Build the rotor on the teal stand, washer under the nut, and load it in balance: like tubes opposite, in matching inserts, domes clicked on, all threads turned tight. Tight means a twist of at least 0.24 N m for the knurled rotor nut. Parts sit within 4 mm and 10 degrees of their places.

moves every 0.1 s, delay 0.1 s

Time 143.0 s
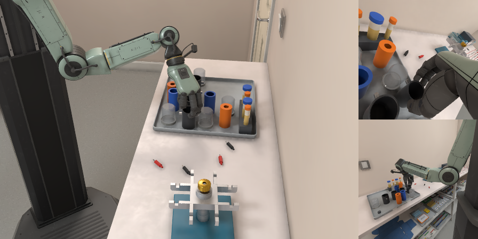C535 R505697546500600500544500410044t520525648i531589650m508588649r487549575e406654551

R500458489r500501497
R501455480r500501497
R502458471500499501500
R502463464r500501497
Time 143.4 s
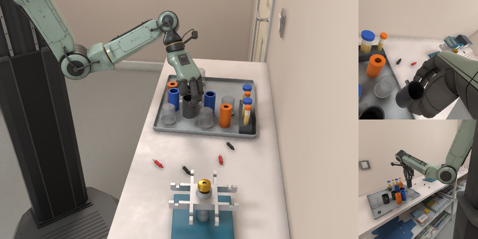C535 R506679539500600500544500410044t520525649i531588650m508588650r487550571e410653550

R502468458500499500500
R502475454
R503480451r500501498
R503484450500499500500
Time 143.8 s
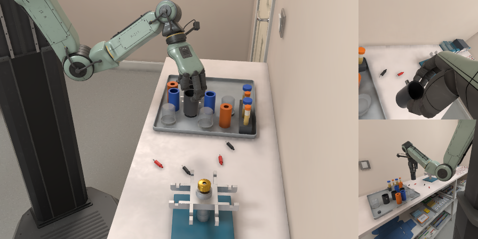C535 R506667523500600501545501411044t520525649i531588650m508588650r487551569e414651545

R502488449
R503490448
R503492448499499500500
R502494448
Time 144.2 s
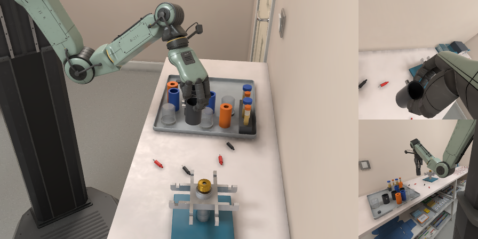C535 R507661501499600501546502411044t520525649i531588650m508588650r487551567e418649537

R503496447499499499500
R503498448
R502498448
R502498448499499499500
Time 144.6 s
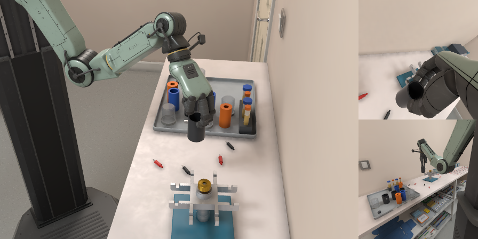C535 R508660477499600501548501412044t520525649i531588650m508588650r487551567e422647527

R503497447
R503497448
R503498448499499500500
R503498448
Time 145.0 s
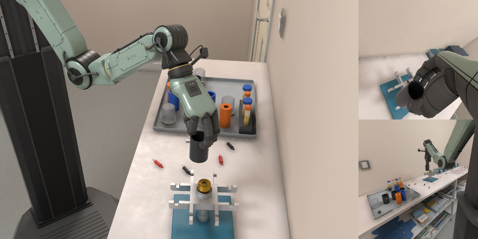C535 R509659454500600501549501413044t520525649i531588650m508588650r487551567e425642516

R503498448500499499500
R503498449
R503499450499499499500
R503503459
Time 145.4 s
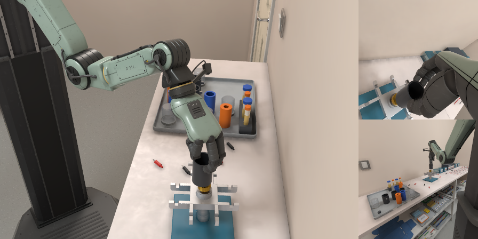C535 R510658431499600502550502414044t520525649i531588650m508588650r487551567e429634503

R502508473
R501509487
R501505497
hold
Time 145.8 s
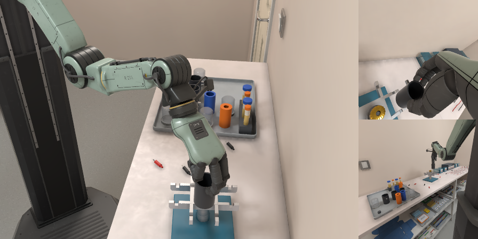C535 R510661417500600501551501414044t520525649i531588650m508588650r487551567e430629496

Rt500517497i500492498m499491498
hold
hold
hold
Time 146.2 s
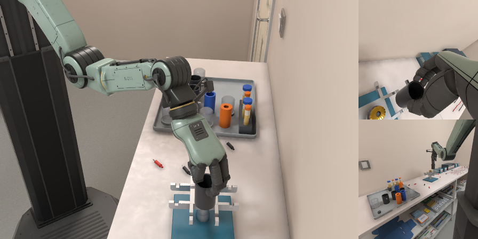C535 R511661417500600500551500414044t519525649i531587650m508588650r487551567e430629496

R501499501
hold
hold
hold
R500507501
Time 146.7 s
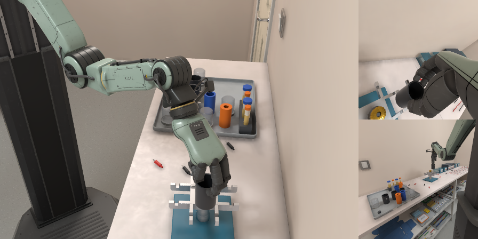C535 R511661417500600500551500414044t519525649i531587650m508588650r487551567e430629496

R499516501499500501500
R499523501
R500525501
R500525501
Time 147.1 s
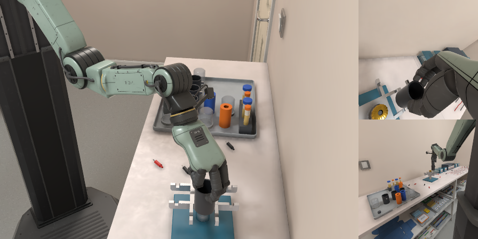C535 R511667418499600500551500414044t519525649i531587650m508588650r487551567e429630497

R500524500
R500524500499501500500
R499523500
R499519501
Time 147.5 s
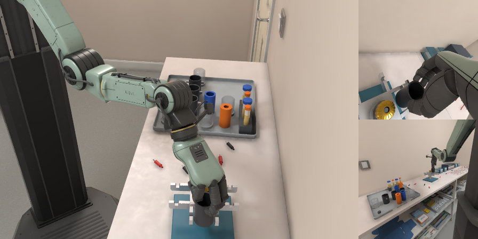C535 R511680418498600499550500414044t519525649i531587650m508588650r487551567e428632499

R500514500
R500512500
R500511500
R499507500
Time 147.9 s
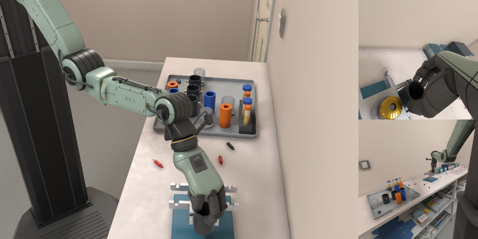C535 R511686418499600499550500414044t519525649i531587650m508588650r487551567e428632499

hold
hold
Rt502517497i498492499
R500501500t502513497i499494499m500494498
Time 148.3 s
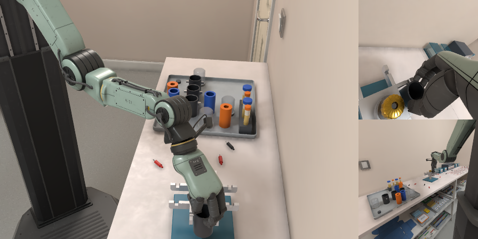C535 R511688418499600499550500414044t519525649i531587650m508588650r487551567e428633499

Rt500504500i500498500m500498500
Rt499500500i501500500m500501500
Rt500499500i500501500
Rm500501500
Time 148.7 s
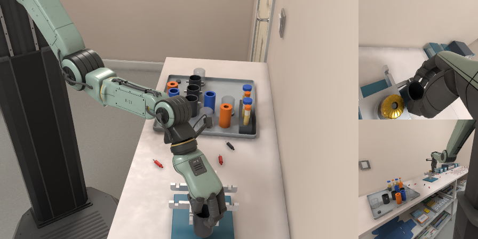C535 R511688418499600499550500414046t519523649i532588650m507588650r487551567e428633499

Rt500499500i500501500m500501500
Rt500497500i500504500m500503500
Rt501493500i500508500m500507500r500499504
Rt501490500i499511500m500507500r500498506
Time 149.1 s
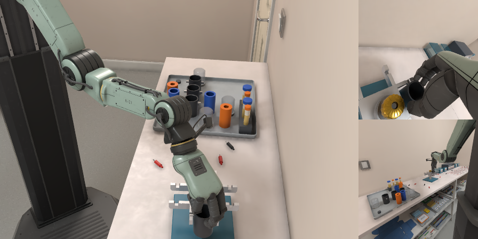C535 R511688418499600499550500414050t518522649i532591650m508591650r487551567e428633499

Rt501489500r500499506
Rt502489500i499501500r500499507
R500500502t502489500m501500500r500499506
Rt502489500i500497500r500499505
